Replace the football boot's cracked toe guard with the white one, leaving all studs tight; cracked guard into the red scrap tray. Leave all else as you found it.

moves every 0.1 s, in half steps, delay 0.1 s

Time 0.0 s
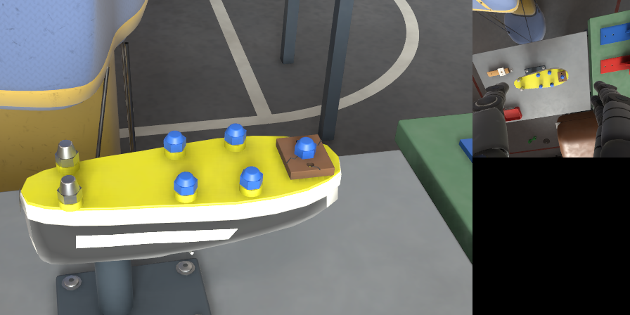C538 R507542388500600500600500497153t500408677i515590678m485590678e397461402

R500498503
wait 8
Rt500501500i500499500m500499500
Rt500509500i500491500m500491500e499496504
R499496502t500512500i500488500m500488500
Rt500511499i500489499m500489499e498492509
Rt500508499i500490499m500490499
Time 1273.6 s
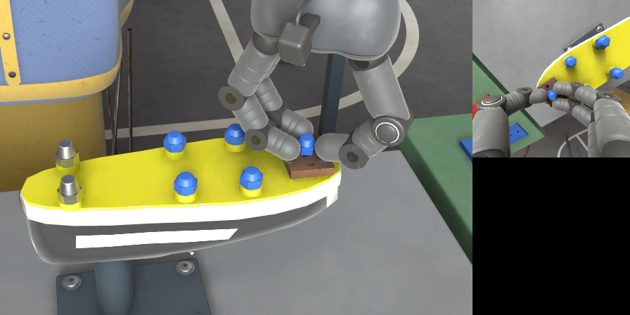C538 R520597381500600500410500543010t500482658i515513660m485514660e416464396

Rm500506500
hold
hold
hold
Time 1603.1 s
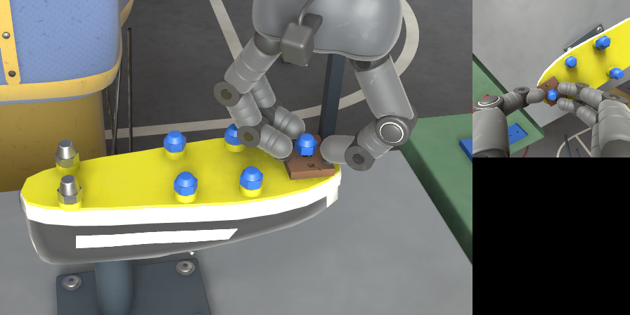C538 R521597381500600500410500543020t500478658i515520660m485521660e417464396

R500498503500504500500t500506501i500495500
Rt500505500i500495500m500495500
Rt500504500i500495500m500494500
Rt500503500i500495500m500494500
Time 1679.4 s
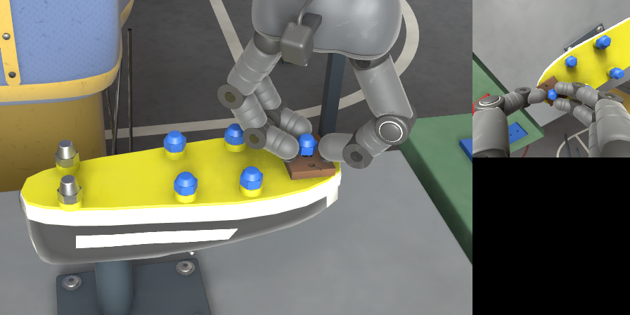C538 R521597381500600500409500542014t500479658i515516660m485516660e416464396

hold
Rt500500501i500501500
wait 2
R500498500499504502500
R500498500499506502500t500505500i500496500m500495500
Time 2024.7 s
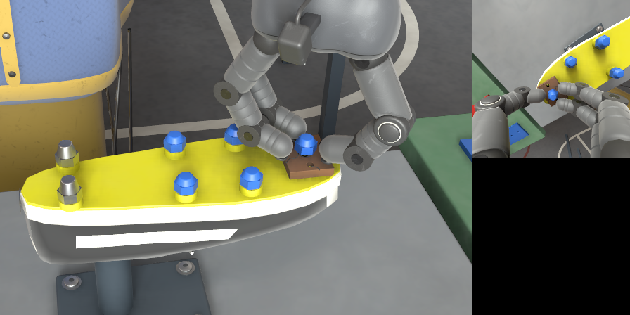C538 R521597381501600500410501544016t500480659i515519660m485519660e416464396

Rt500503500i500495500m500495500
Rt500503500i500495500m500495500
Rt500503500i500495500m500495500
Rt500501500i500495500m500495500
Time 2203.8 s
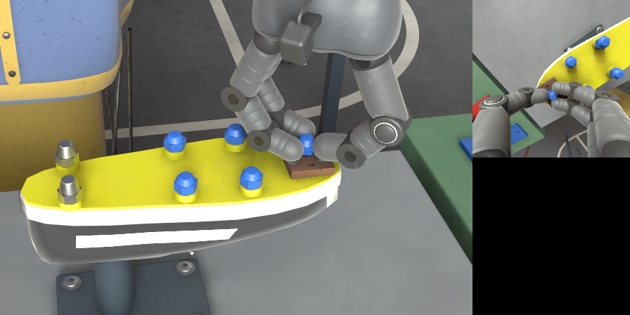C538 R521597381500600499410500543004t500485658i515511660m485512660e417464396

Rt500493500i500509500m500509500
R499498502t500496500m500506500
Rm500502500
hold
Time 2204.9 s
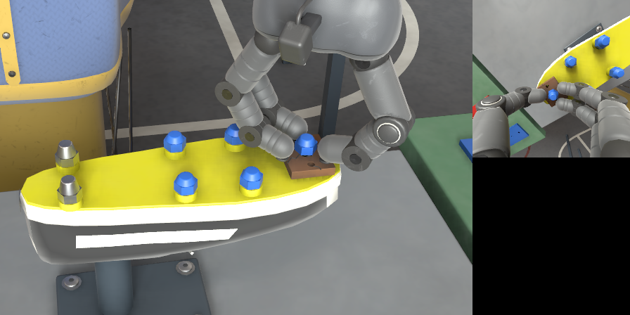C538 R521597381500600500410500545014t500482658i515518660m485518660e417464396

Rt500503500i500495500m500495500
Ri500495500m500495500
Rt500498500i500495500m500495500
Ri500500499m500494500
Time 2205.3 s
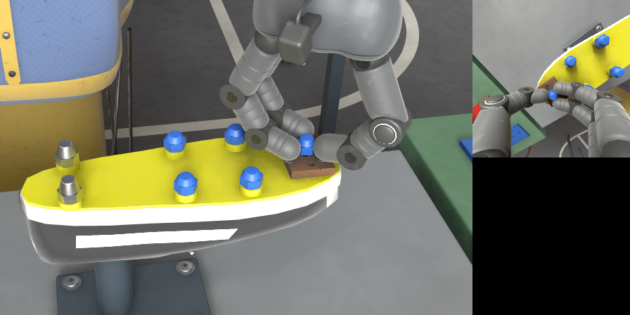C538 R521597381500600500411500545005t500485659i515512660m485513661e417464396

Rt500501499i500499499m500499499
R500498503500498500500t500504499i500498499m500498498e500500503
R502498501500496500500t500505498i500496499m500497497e502498504
Rt500503499i500498499m500497498e502500501
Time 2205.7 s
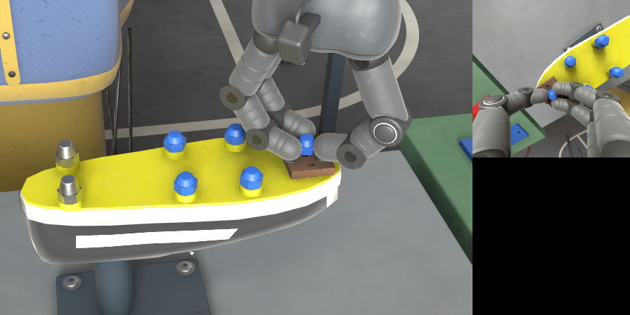C538 R521597381500600500410500544004t500485658i515511660m485511660e417464397

Rt500500499i500500499m500499500
R499498502t500498500i500501500m500501501
Rt500496500i500503500m500503500
Rt500496500i500504500m500504500
Rt500495500i500505500m500505500
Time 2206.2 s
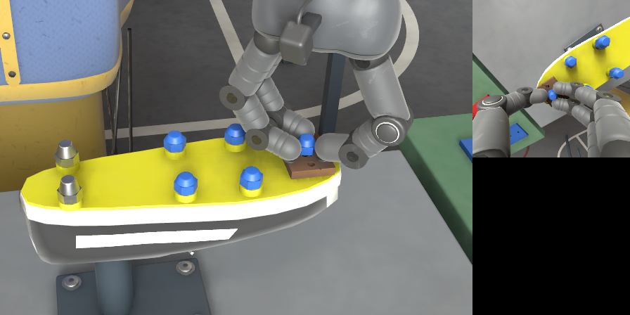C538 R521597381500600500410500543009t500482658i515513660m485513661e417463397

Ri500507500m500509500
Rm500507499
Rm500504499
hold
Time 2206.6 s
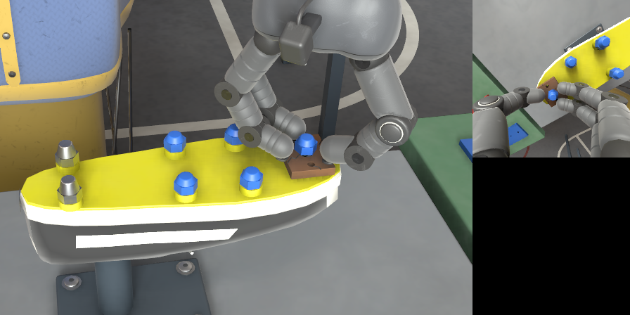C538 R521597381500600500410500543021t500478658i515521660m485521660e417463397

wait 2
R500498503500502500500t500505500i500496500m500496500
R500498503500504500500t500506500i500495500m500495500
hold
Rt500503500i500495500m500495500
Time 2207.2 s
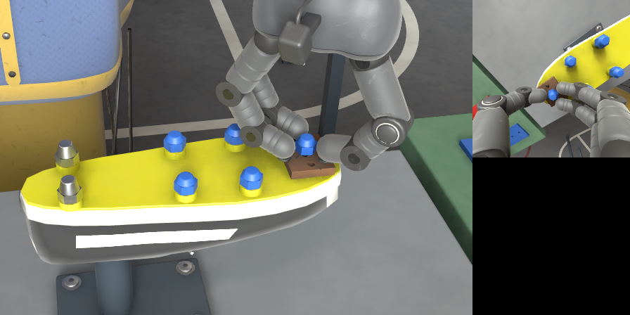C538 R521597381500600500411500545011t500483658i515516660m485517660e417464396

Rt500503500i500495500m500495500
Ri500495500m500495500
Rt500498500i500495500m500495500
Ri500501500m500495500
Ri500501500m500495500
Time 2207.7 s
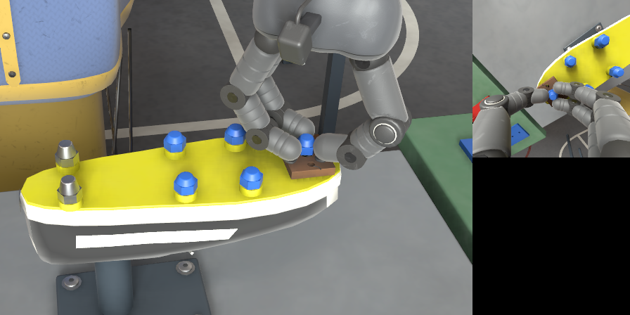C538 R521597381500600500411500545006t500483659i515511660m485512660e417464396

R500498503500498500500t500502499i500498499m500499499
R502498501500496500500t500504499i500496499m500499498
Rt500505498i500496498m500498497
Rt500501499i500500499m500501499
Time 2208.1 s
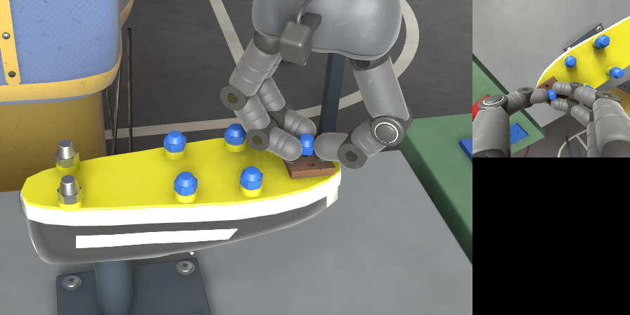C538 R521597381500600500410500543004t500485658i515511660m485511660e417464396

Rt500496500i500505500m500506500
Rt500494501i500509500m500509500
Rt500494501i500508500m500509500
hold
Rm500502500
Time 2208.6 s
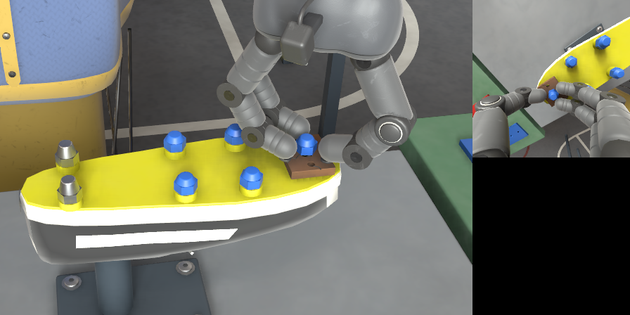C538 R521597381500600500410500543018t500479659i515519660m485520660e417464396

hold
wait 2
R498498503
R498498503500504500500t500505500i500496500m500496500
R499498502t500506500i500495500m500495500
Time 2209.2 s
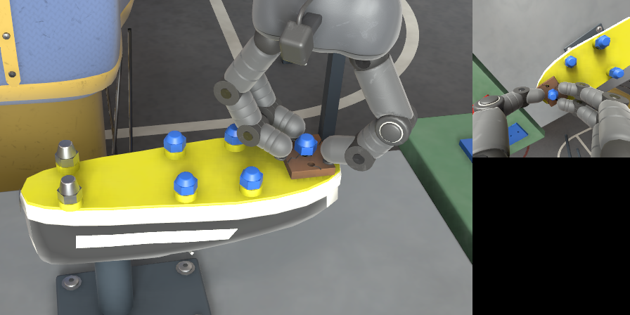C538 R520597381500600500410500544019t500479659i515520660m485520660e417464396

Ri500495500
Rt500504500i500495500m500495500
Rt500503500i500495500m500495500
Rt500498500i500495500m500495500
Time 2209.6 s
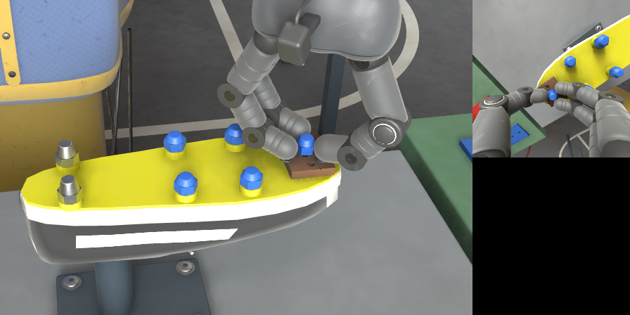C538 R521597381500600500411500545009t500484659i515514660m485515660e417464396

Ri500495500m500495500
Ri500499500m500495500
Ri500501500m500495500
R502498501500498500500t500502499i500499499m500499499
R502498501500496500500t500504498i500497498m500498498
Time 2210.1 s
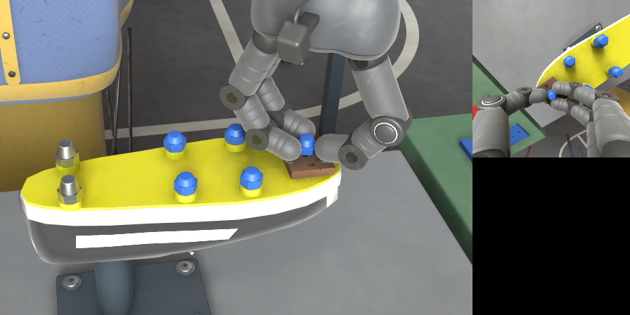C538 R520597381500600500411500545007t500482659i515511660m485510661e417464396

Rt500505498
Rt500502499i500500499m500500499
Rt500497500i500506500m500506499
R499498502t500494501i500509501m500509500
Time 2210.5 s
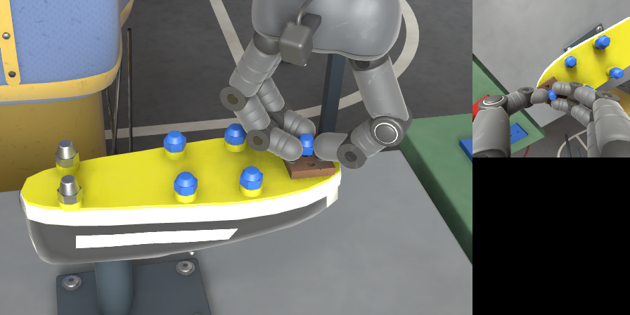C538 R521597381500600500410500543005t500484658i515511660m485511660e417464396

Rt500494501i500509501m500509500
hold
Rt500499500i500502500
hold
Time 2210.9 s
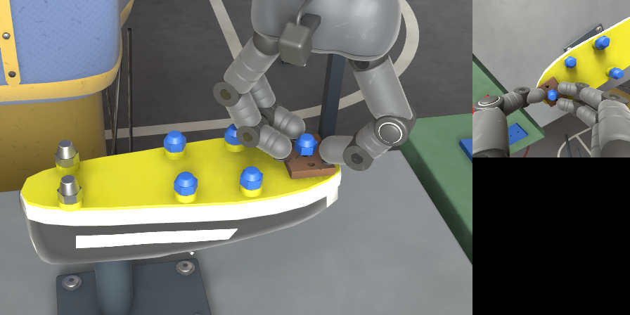C538 R520597381500600500410500543021t500478659i515521661m485521660e417464396

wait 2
R500498503m500499500
R500498503500504500500t500505500i500495500m500496500
Rt500506500m500495500
Ri500494500m500495500
Rt500503500i500494500m500495500
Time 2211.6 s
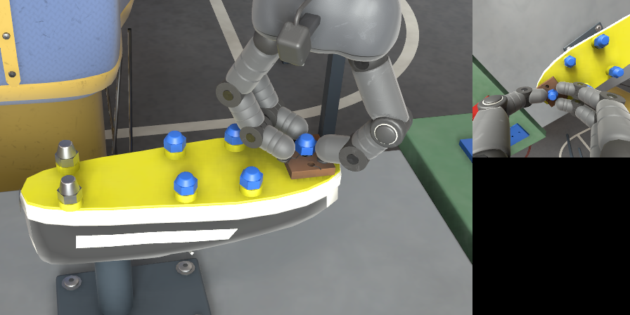C538 R520597381500600500411500545012t500483659i515517661m485517660e417464396

Rt500498500i500494500m500495500
Ri500494500m500495500
R500498503i500498499m500495500
Ri500500499m500495500
R502498501t500501500i500498499m500499500
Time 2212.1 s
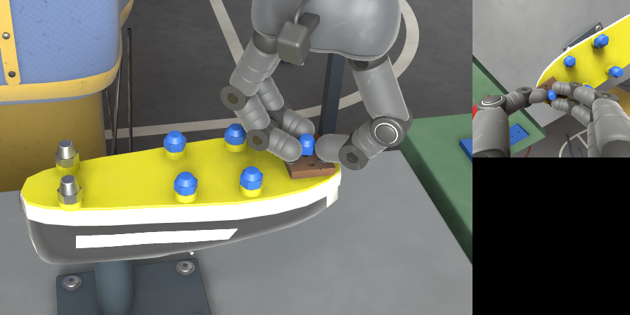C538 R520597381500600500411500545007t500481659i515511660m485510661e417464396

Rt500503499i500497499m500499499
R502498501500498500500t500505498i500495498m500498498
Rt500505497i500495497m500497497
R502496501498498499500t500504498
R500496503498498499500t500501499i500498499m500498499
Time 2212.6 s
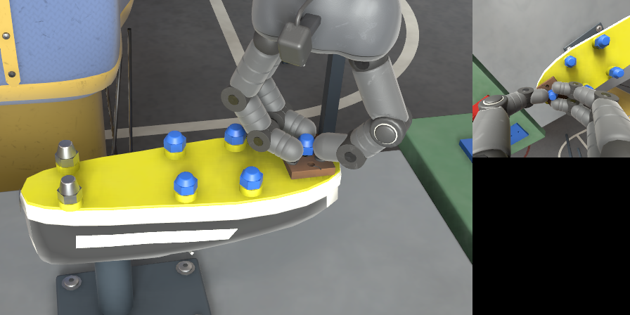C538 R521597381500600500410500544004t500484658i515510660m485511660e417464396

R500496503500498500500t500499501i500500501m500500501
Rt500498501i500502501m500502501
Rt500497500i500503500m500503500
Rt500495500i500504500m500504500
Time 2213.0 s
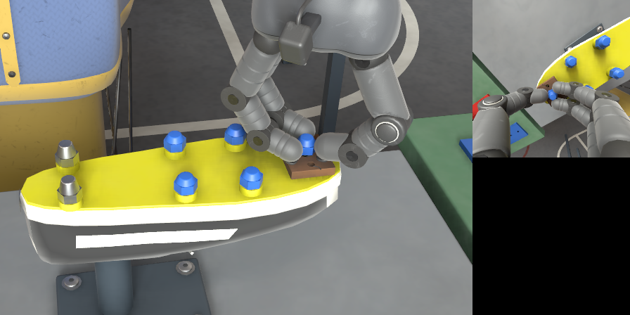C538 R521597381500600500410500543006t500483658i515512661m485512661e416464396

Rt500494500i500510500m500509500
Rt500497500i500510499m500509500
Ri500507499m500505499
Ri500502499
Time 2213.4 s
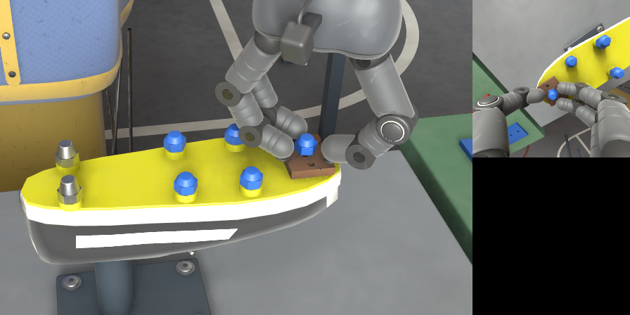C538 R521597381500600500410500543021t500478658i515521660m485520660e416464396

Ri500499500
hold
R499498502
R499498502500504500500
Rt500505500i500495500m500496500
R500498500
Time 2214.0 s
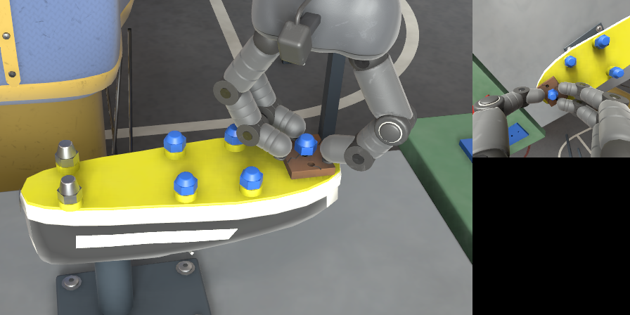C538 R521597381500600500410500545019t500479658i515520660m485520660e416464396

R500498500500502500500i500495500m500496500
Rt500503500i500495500m500496500
Rt500503500i500495500m500496500
Rt500503500i500495500m500496500
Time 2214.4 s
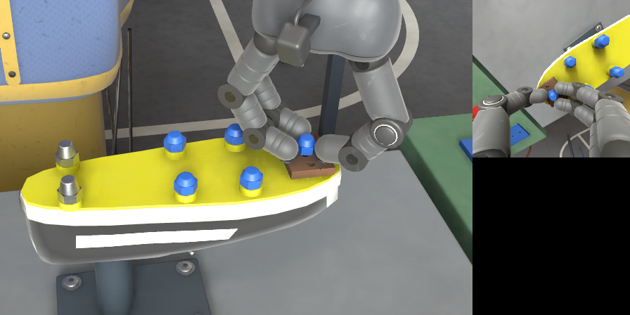C538 R521597380500600500411500545008t500484658i515513660m485515660e416464396

Rt500503500i500495500m500501500
Rt500498500i500495500m500501500
R500498503500498500500t500500499i500499499m500499499
R500498503500496500500t500502498i500499498m500496498
Ri500499498m500496499
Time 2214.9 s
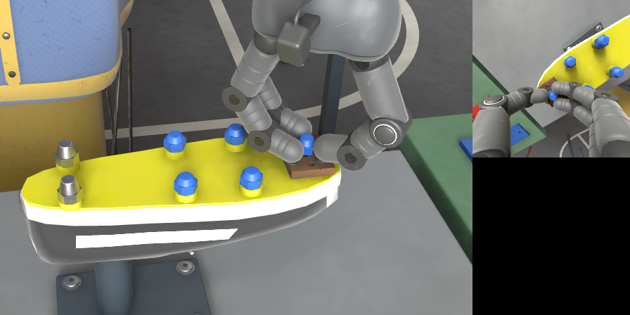C538 R521597380500600500410500545006t500484658i515510660m485515660e416464396

R500498503500498500500t500502499i500499499m500498499
Rt500498500i500504500m500502500
Rt500495500i500508500m500506500
Rt500494501i500509500m500507501
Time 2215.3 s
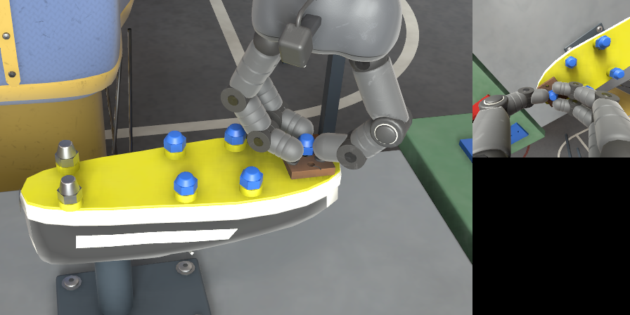C538 R521597380500600500410500543006t500484658i515511660m485514659e416464396

R499498502t500495501i500507501
hold
Ri500502500
hold
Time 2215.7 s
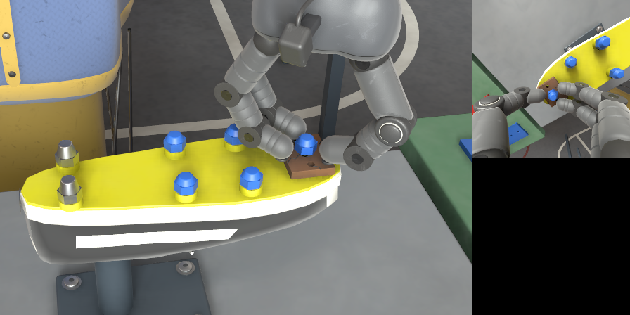C538 R521597380500600500410500543020t500478659i515520660m485520660e416464396

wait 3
R499498504500502500500t500505500i500496500m500496500
Rt500506500i500495500m500495500
R500498503i500495500m500495500
Rt500504500i500495500m500495500
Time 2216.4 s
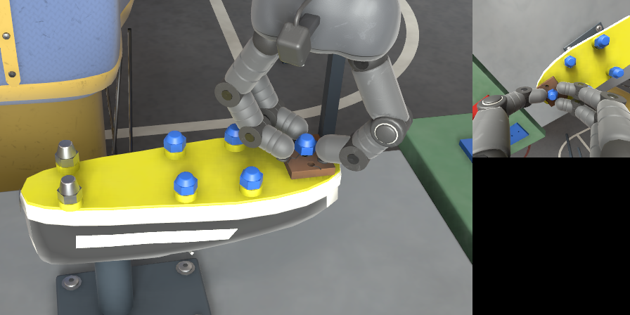C538 R521597381500600500410500544011t500483659i515517660m485516660e416464396

Rt500503500i500495500m500495500
Rt500498500i500495500m500495500
Ri500495500m500495500
Ri500500499m500494500
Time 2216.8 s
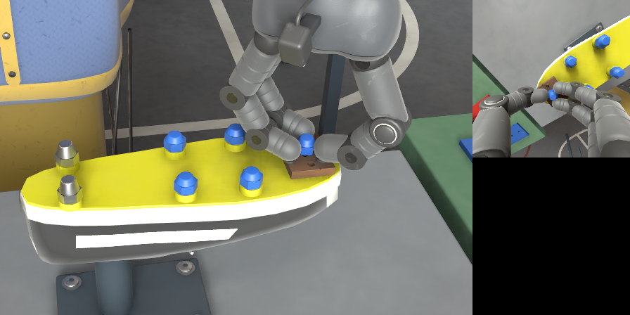C538 R521597381500600500410500544007t500483659i515512660m485512661e416464396

Rt500502499i500499499m500499499
Rt500505498i500498499m500499498
R502498501497498500500t500506497i500496498m500498497
Rt500503499i500498499m500498499
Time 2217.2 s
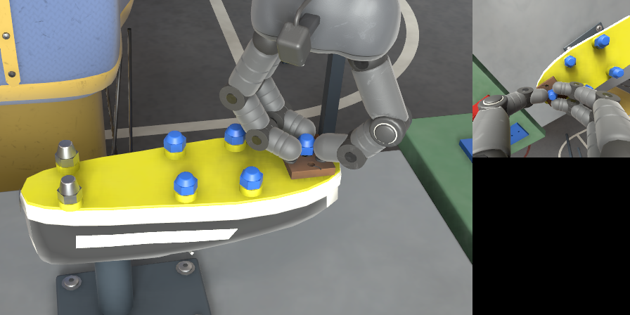C538 R521597381500600500410500544005t500484658i515511660m485511660e416464396

R500496503500498500500t500499500i500500499m500499500
Rt500497501i500502500m500500501
R499498502t500496500i500503500m500502500
Rt500495500i500504500m500503500
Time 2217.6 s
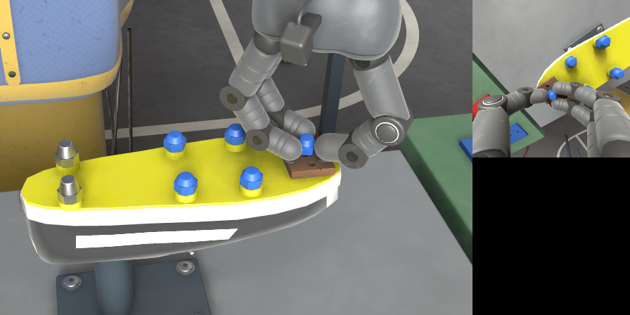C538 R521597381500600500410500543007t500483659i515512660m485512661e417464396

Rt500495500i500505500m500505500
Ri500506500m500510499
Rt500499500i500505500m500508499
Rm500504499
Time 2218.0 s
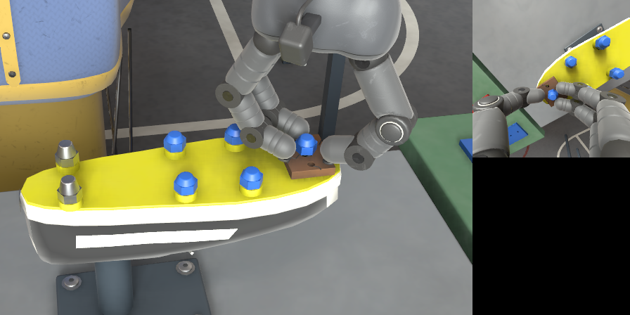C538 R521597381500600500410500543020t500478658i515519660m485520660e416464396

Rm500501500
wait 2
R500498503500502500500
R500498503500504500500t500505500i500496500m500496500
R500498500500504500500i500495500m500495500
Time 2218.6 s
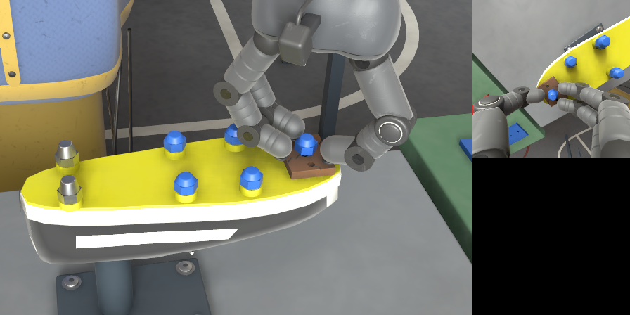C538 R521597381500600500410500544020t500478658i515520660m485521660e416464396

Rt500505500
Rt500503500i500495500m500495500
Rt500503500i500495500m500495500
Rt500503500i500495500m500495500
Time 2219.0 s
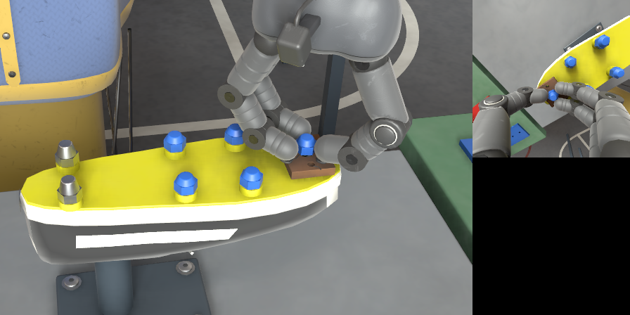C538 R521597380500600500411500545008t500484659i515513660m485515660e416464396

Rt500499500i500495500m500495500
R500498503i500499500m500495500
Ri500501500m500494500
R500498503500498500500t500501499i500499499m500499499
R500498503500496500500t500503499i500497499m500498498
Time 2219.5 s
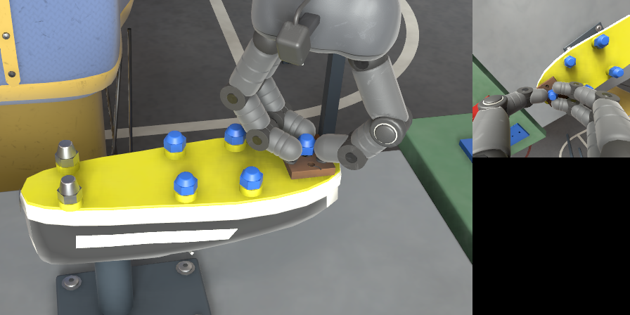C538 R520597381500600500411500545006t500483659i515511660m485511661e416464396

Rt500504498
Rt500501499i500500499m500500498
Rt500497500i500506500m500505499
Rt500494500i500509500m500509500
Rt500494500i500509500m500509500
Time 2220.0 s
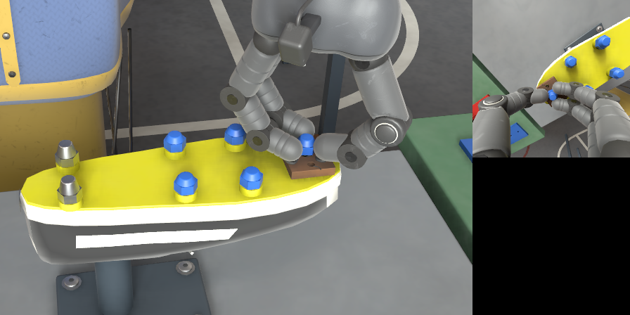C538 R521597381500600500410500543007t500483658i515512660m485513660e416464396

hold
Rt500499500m500502500
hold
hold
hold
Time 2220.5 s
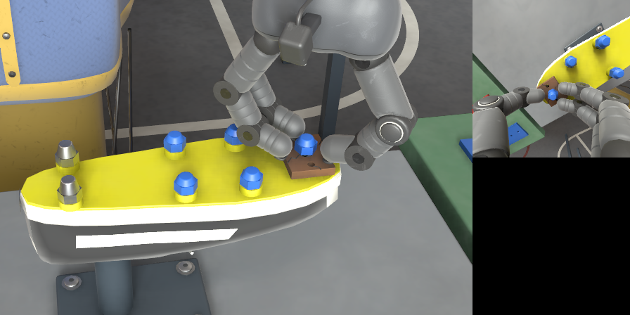C538 R521597381500600500410500543020t500478658i515521660m485521660e416464396

hold
R500498500500502500500t500505500i500496500m500496500
Rt500506500m500495500
R499498502500502500500i500495500
Rt500503500i500495500m500495500
Rt500502500i500495500m500495500
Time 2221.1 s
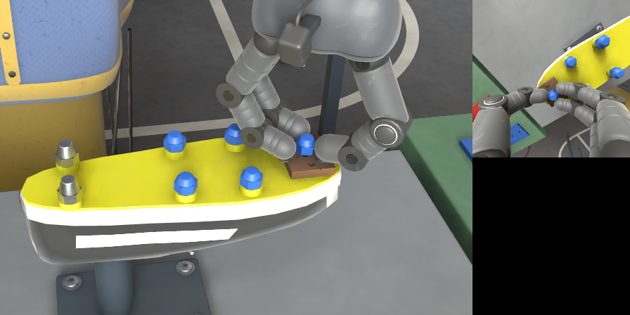C538 R521597380500600500410500545011t500484658i515516660m485516660e416464396

Rt500498500i500495500m500495500
Ri500495500m500495500
Ri500495500m500495500
Ri500501500m500495500
R502498501500498500500t500502500i500500499m500499499
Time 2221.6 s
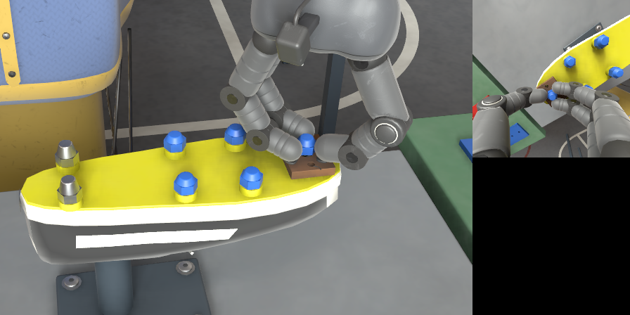C538 R520597381500600500410500545006t500482658i515510660m485511661e416464396

Rt500504499i500499499m500498498
R502498501500498500500t500504498i500497498
Rt500501499i500500499m500500498
Rt500497500i500506500m500505499
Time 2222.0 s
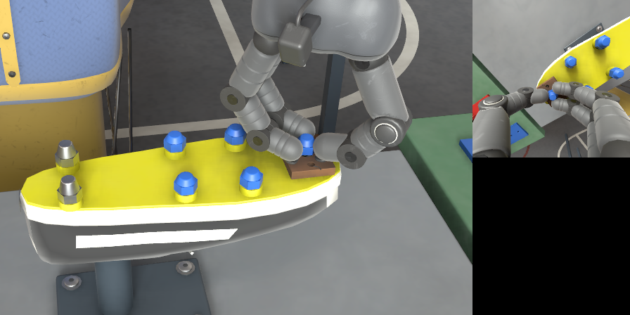C538 R520597381500600500410500543005t500484658i515511659m485511660e416464396

Rt500494501i500509501m500509500
Ri500509501m500508500
Rm500506500
Rm500502500
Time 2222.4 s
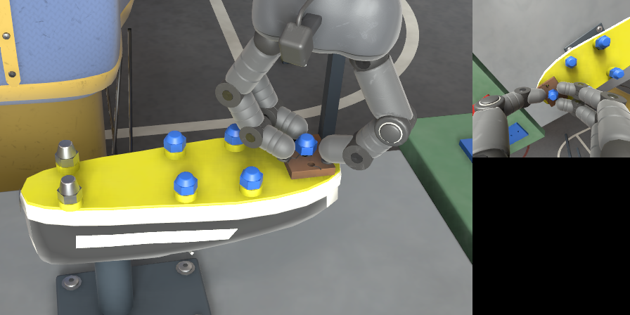C538 R521597381500600500410500543018t500479659i515519660m485519660e416464396

hold
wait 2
R500498503498502499500
Rt500505500i500495500m500496500
R499498502500502500500t500506500m500495500
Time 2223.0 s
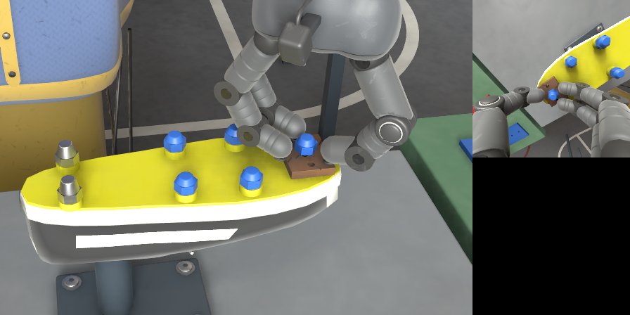C538 R521597381501600500410501544020t500478659i515521660m485521660e416464396

Ri500495500
Rt500504500i500495500m500495500
R500498503t500503500i500495500m500495500
Rt500498500i500495500
